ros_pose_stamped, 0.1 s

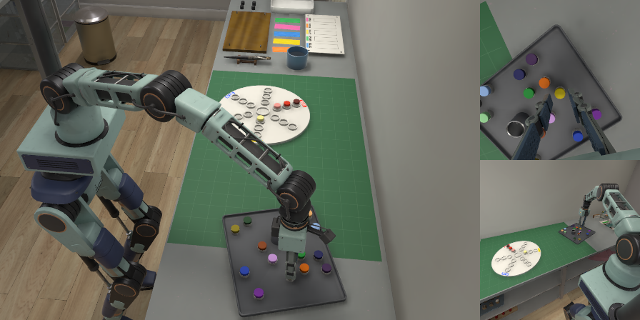R 656 -293 886, 5 0 -100, -10 -99 0, 35. Base. Camera 585 -940 1867, -7 72 -69, 99 10 0
pose: {position: {x: 0.6555, y: -0.2935, z: 0.8859}, orientation: {x: -0.998, y: 0.051, z: -0.027, w: 0.001}}
gripper: {position: 0.0354}
base: {forward: 0.0000, left: 0.0000, turn_left: 0.000}

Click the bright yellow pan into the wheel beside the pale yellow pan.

pose: {position: {x: 0.6555, y: -0.2929, z: 0.8808}, orientation: {x: -0.998, y: 0.051, z: -0.027, w: 0.001}}
base: {forward: 0.0000, left: -0.0001, turn_left: 0.000}
